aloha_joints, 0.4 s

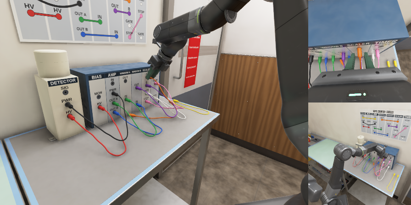R joints 65 37 63 12 44 -19, 322 -642 183, 37 -47 -80, -79 -62 -1, 28. Torso joints 394. Base. Camera 450 134 345, -18 -92 -36, -98 18 3
[1.136, 0.643, 1.104, 0.203, 0.775, -0.327, 0.25, 0.394, 0.000, 0.000, 0.000]

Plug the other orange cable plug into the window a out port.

[1.117, 0.538, 1.201, 0.219, 0.788, -0.368, 0.25, 0.394, 0.000, 0.000, 0.000]
